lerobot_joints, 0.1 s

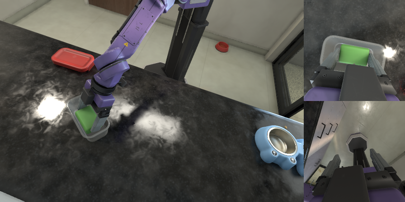R joints 135 18 82 101 98 108 -136, 359 17 1152, 0 0 -100, 0 -100 0, 94. L joints 101 19 -28 36 55 -49 -20, 708 543 889, 46 10 -88, 19 -98 -1, 88. Torso joints 732. Camera 705 856 1404, -35 -47 -81, -89 44 13
{"right_j1.pos": 135.0, "right_j2.pos": 18.1, "right_j3.pos": 81.7, "right_j4.pos": 100.9, "right_j5.pos": 98.3, "right_j6.pos": 108.4, "right_j7.pos": -135.5, "right_grip.pos": 100, "left_j1.pos": 101.3, "left_j2.pos": 18.7, "left_j3.pos": -28.2, "left_j4.pos": 36.2, "left_j5.pos": 54.5, "left_j6.pos": -49.3, "left_j7.pos": -19.6, "left_grip.pos": 93, "t1.pos": 731.9}

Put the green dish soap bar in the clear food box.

{"right_j1.pos": 135.0, "right_j2.pos": 18.2, "right_j3.pos": 81.7, "right_j4.pos": 101.0, "right_j5.pos": 98.3, "right_j6.pos": 108.3, "right_j7.pos": -135.5, "right_grip.pos": 100, "left_j1.pos": 100.9, "left_j2.pos": 18.7, "left_j3.pos": -27.9, "left_j4.pos": 36.4, "left_j5.pos": 54.5, "left_j6.pos": -48.5, "left_j7.pos": -20.1, "left_grip.pos": 82, "t1.pos": 732.0}
